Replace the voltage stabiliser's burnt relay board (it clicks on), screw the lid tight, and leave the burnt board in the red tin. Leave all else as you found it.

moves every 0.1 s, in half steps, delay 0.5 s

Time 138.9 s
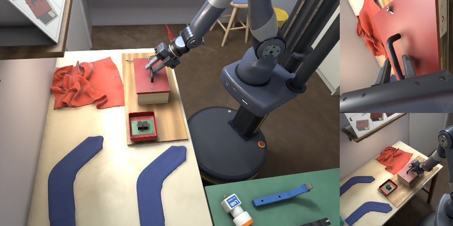C553 R491677447429569490569572511028e562557451

R562504563498530462500
R550510559490528464500
R535508542482522474500
R528508530478518479500
R527508528477516481500
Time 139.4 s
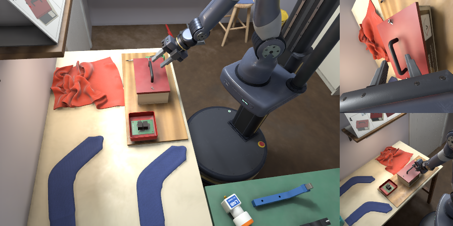C553 R502669453435576501576564508050e579548451

R527512533470520481500
R530516538454526482500
R525518536442530489500
R515520533437530496500
R506518529440528506500
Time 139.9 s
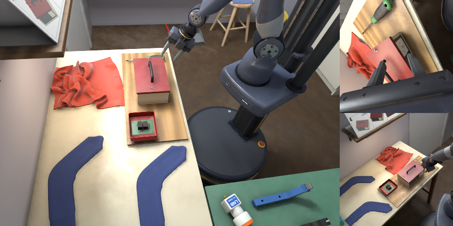C553 R513671466459591500590540482052e582547456

R501516528443528514500
R497518525447530521500
R492518526454530524500
R491518527459530525500
R489518528461532528500
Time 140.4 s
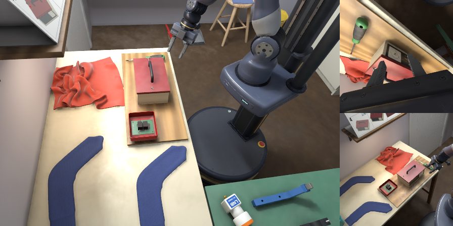C553 R519676476464586464584514448052e575554475

R487520529465534531500
R487522532472534531500
R488522533479536531500
R489522535484538531500
R490522534492538529500
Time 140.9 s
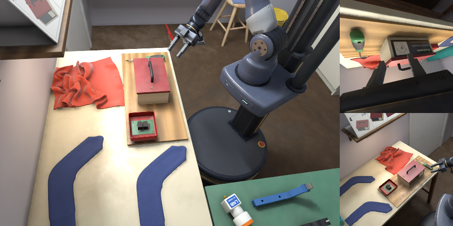C553 R518681483436553445565500424052e569571501

R491524536498538527500
R494522532501532521500
R496518524504524514500
R498510513505516509500
hold
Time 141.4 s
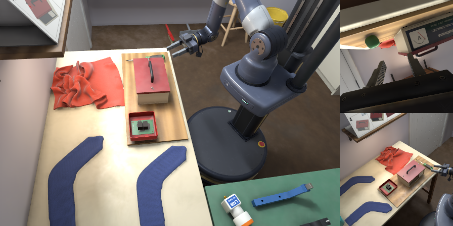C553 R515687493409519463537496407052e565595518

hold
hold
R482516497
R464532494
R455538492
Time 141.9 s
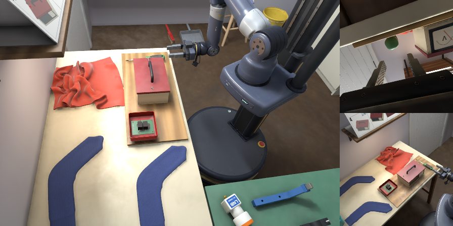C553 R513692500401505486514503401052e562607522

R455534492
R461526493
R469516495
R484506496499502498500
hold
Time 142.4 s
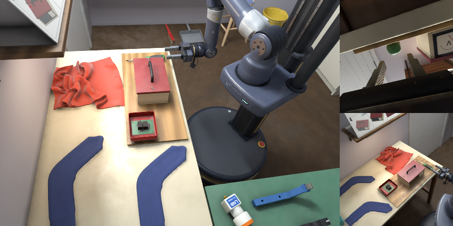C553 R508697499401505485515502401052e555612519

R502500499500500500500
R500500500500500500460
R500498500500500500460
R502498499500500500460
R502500499500500500460
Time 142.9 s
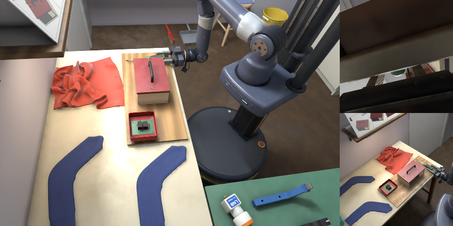C553 R500701498401505486514502401052e549615515

R500500500500500500466
hold
hold
hold
R499472498503500501500
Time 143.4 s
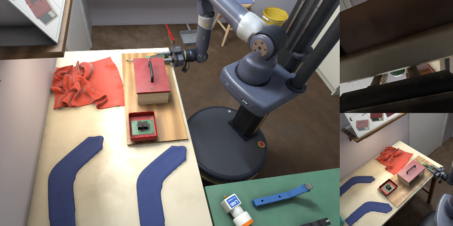C553 R500701498401505486514502401033e549615515

R499442498509498499500
R500424496535490500500
R500416496566480500500
R497420495585472502500
R497426495596468504500
R500430496600466507500
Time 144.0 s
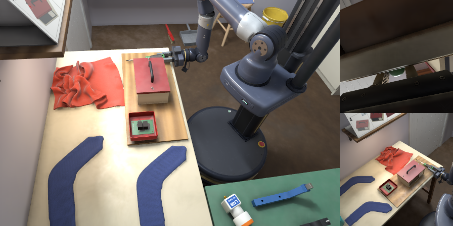C553 R500697498401505486514503401032e550608513

R500434496601466508500
R497436495601464511500
R496440493597460513500
R496442490594456515500
R495446489590452517500
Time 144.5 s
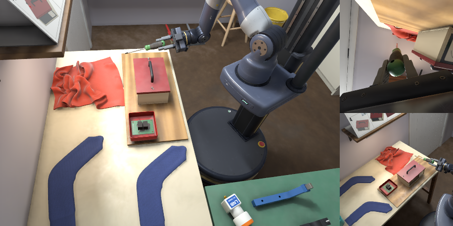C553 R499676497406520473533566433032e562578503

R495448484589448518500
R495452480587444519500
R493456476584438522500
R492460475579436522500
R492462472576432524500
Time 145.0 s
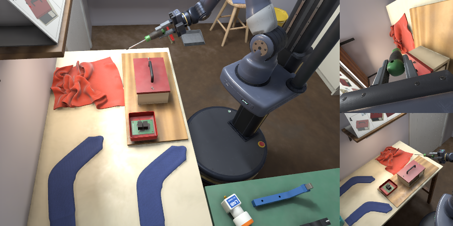C553 R498660495414539467531591527032e574559487

R494466471572430522500
R493468469571424520500
R494470466566422520500
R495474465563420518500
R495476465562418516500
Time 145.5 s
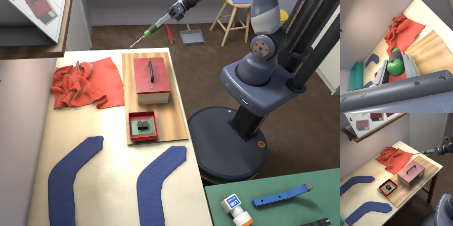C553 R496647489427554459480541589032e580552475

R494478466558416514500
R492478467558414511500
R493478469557414509500
R493476469555412506500
R492478472553410503500
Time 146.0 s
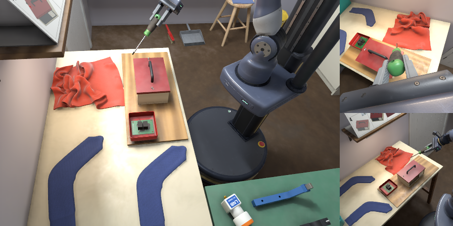C553 R494639480449573454419478555032e582549467

R494484475554412500500
R497496483548418494500
R499506491542428488500
R500514500531446486500
R502514503519466489500
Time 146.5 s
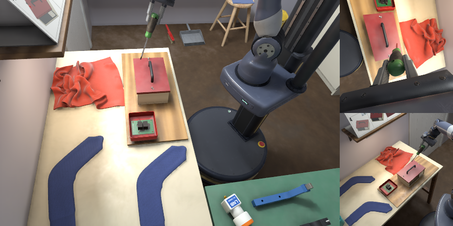C553 R492633471477593470414466461032e579549460

R504508502509484495500
hold
hold
hold
R496504509
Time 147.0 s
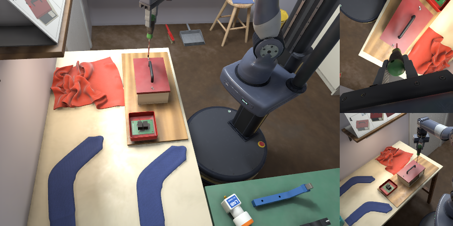C553 R491634468497600499458498409032e573551455

R493506519
R492510521502500499500
R494512520
R497512511
R501510502
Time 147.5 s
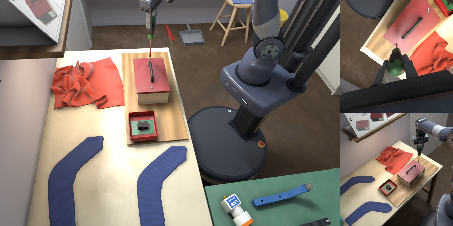C553 R492635468498600502462501408032e572551455

R501508497
R501504497
R501502497
R502500496
R502500496
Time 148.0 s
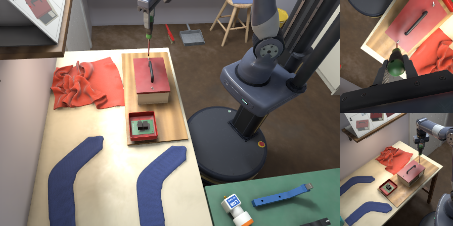C553 R490638473498600502462501408032e569553456

R502498496
R501498495
R501498495
R503498493
R503498493496500500500
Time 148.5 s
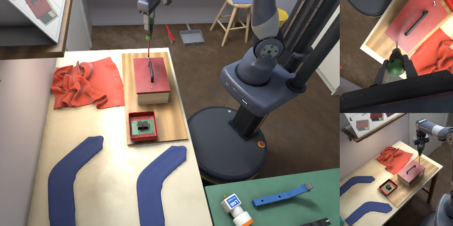C553 R490639472498600503462502408032e569553456

R502498492
hold
R501500495
R501502495
hold
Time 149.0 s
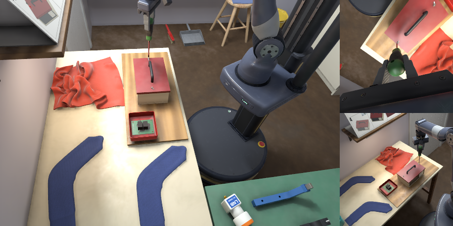C553 R490639471498600504462503408032e570552456

hold
hold
hold
hold
hold
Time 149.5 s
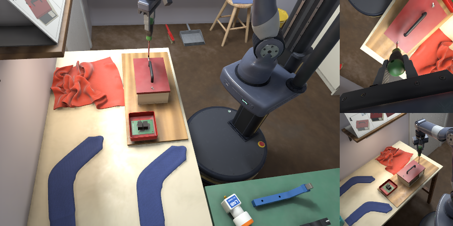C553 R490639470498600503462502408032e570552455

hold
hold
R502500499
hold
R502500496
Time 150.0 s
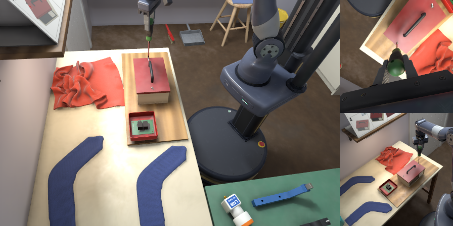C553 R490639470498600503462502408032e570552455

hold
hold
hold
R502500499
hold
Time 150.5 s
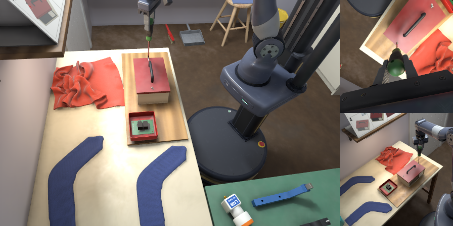C553 R490638470498600503462502408032e570552455

R502500499
R503500498
hold
R502500499
hold
